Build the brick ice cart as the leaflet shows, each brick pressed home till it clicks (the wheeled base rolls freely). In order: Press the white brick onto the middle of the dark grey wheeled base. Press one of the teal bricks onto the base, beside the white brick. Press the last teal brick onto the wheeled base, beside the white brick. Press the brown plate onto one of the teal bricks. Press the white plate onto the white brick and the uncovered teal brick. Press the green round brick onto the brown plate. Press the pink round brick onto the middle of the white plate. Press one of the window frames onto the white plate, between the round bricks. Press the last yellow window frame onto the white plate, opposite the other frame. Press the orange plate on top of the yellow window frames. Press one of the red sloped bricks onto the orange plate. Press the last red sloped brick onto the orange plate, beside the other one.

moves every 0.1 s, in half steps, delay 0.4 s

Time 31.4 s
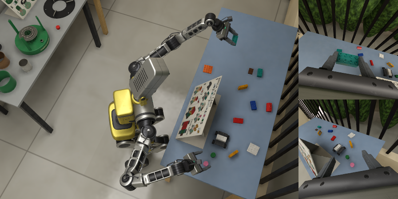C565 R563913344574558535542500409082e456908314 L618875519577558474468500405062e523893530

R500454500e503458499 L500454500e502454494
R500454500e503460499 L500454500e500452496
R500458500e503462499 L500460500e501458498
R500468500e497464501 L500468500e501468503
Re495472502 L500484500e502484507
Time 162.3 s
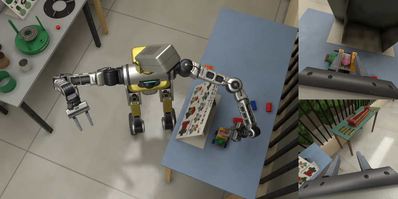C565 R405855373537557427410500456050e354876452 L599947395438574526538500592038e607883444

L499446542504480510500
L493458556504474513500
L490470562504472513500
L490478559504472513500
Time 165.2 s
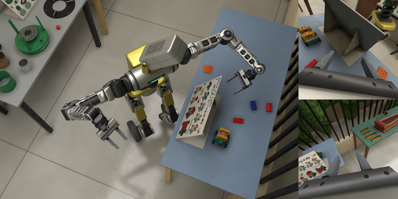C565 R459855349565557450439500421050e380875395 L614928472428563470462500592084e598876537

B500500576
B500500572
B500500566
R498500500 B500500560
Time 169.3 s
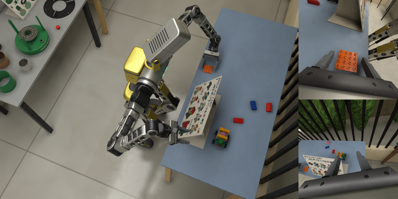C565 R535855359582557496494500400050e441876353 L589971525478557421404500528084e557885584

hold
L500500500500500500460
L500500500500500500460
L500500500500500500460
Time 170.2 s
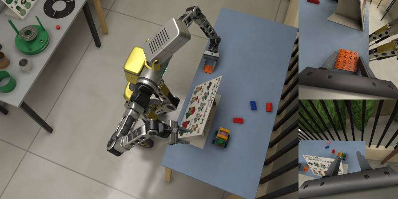C565 R535855359582557496494500400050e441876353 L589973525477557421404500528063e558886584

L503430511500492500500
L508418523500486500500
L510414536500478500500
L511414545500470500500e421464534
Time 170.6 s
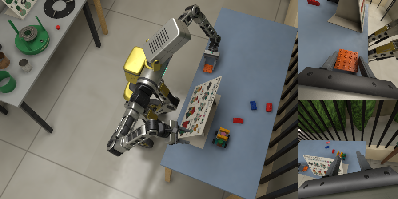C565 R535855359582557496494500400050e441876353 L589969525478557421404500527063e556884585

L513418548500468500500e418472529
L514420550498466499500
L513422552498466499500
L513424552500466500500
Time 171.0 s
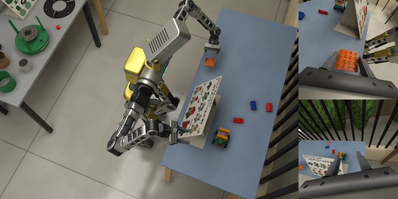C565 R535855359582557496494500400050e441876353 L591950531489558419401500514063e540874594

L513424552500466500500
L515424553500466500500
L515424555500468500500
L513426552500468500500
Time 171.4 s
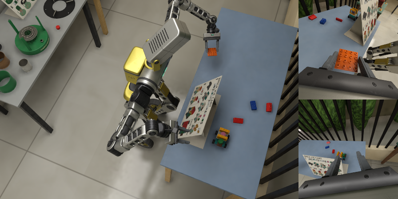C565 R535855359582557496494500400050e441876353 L593935541507557418400500492063e527870597

L513430548500470500500
L509442538500476500500
L508458530498482499500
L505478518498490499500
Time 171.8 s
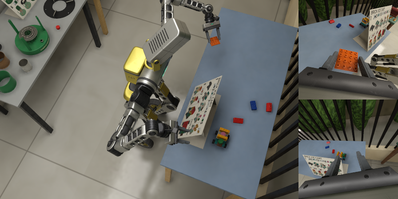C565 R535855359582557496494500400050e441876353 L597917554529558424406500465063e511863597

L502494507500496500500
L500500500
hold
hold
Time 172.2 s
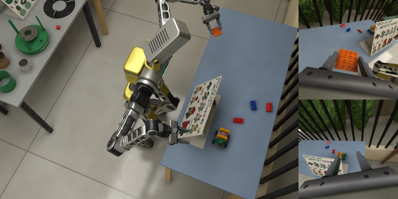C565 R535855359582557496494500400050e441876353 L598906561541557429413500450063e505860596

B500500495
B500500487
B500500477
R498500499 L501500498 B500500469
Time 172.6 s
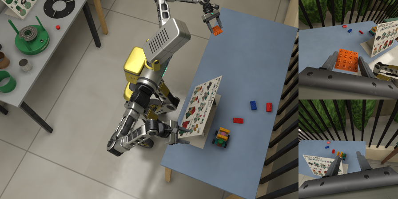C565 R535855359582557496494500400050e441876353 L598906561541558430414500449063e505860596

B500500460
R498500500 L502500499 B500500451
B500500444
B500500437
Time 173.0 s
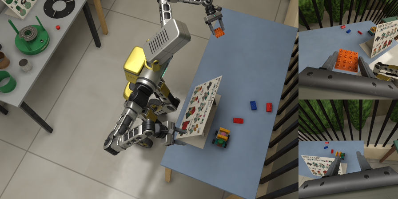C565 R528855356581557491488500401050e433876356 L603906554537558427411500455063e512860594

B500500431
R498500500 L500500498 B500500426
B500500423
B500500420
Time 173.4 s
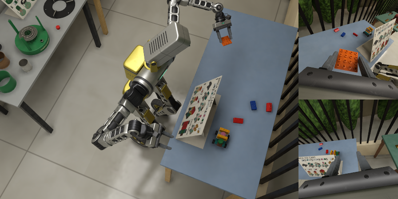C565 R507855350579557478473500404050e414876366 L614906534525558422405500470063e531860588

B500500418
B500500416
B500500417
B500500418
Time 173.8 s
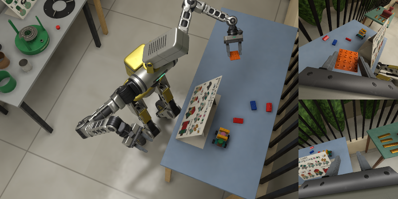C565 R478855347572557461452500412050e391876384 L624906502507558419400500492063e555860574

B500500421
B500500425
B500500429
B500500434
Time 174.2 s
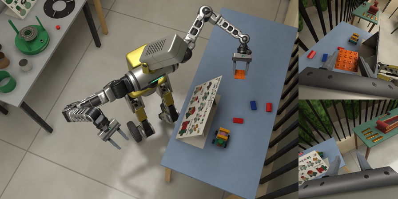C565 R446855352560557444432500427050e371876409 L625906466486558419401500516063e576860553

B500500441
R502500499 B500500449
L501500502 B500500456
B500500464
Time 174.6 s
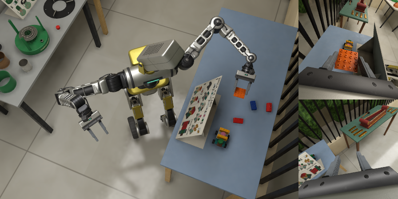C565 R420855363547557433418500443050e359876434 L620906436470558424407500537063e590860531

L500500503 B500500473
R501500499 B500500483
L503500503 B500500492
R501500499 L501500501
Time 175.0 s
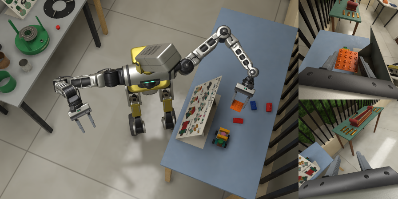C565 R405855372537557427411500455050e354876451 L613906418460558429413500549063e596860516

hold
hold
hold
L496516493500498500500
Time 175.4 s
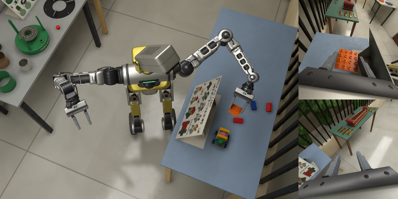C565 R402855374535557426409500458050e353876455 L611906414457558430415500552063e597860513

L492532486500496500500
L487548479500494500500
L486560475500492500500
L480572469500490500500
L479578465500488500500
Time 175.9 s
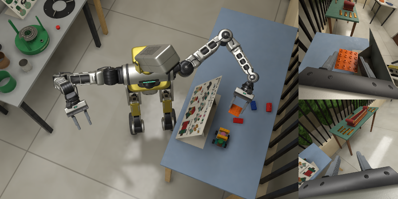C565 R402855374535557426409500458050e353876455 L610908413458558430414500551063e598860512

L479582465500488500500
L483582469500490500500
L489570480499492499500
L493554490499494499500
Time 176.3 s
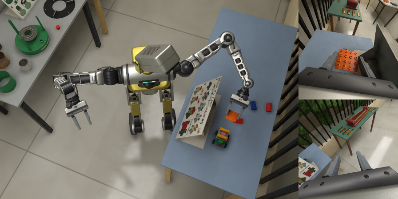C565 R402855374535557426409500458050e353876455 L607921407462557427411500546063e601864508

L499540499
L501530501
L503518503
hold
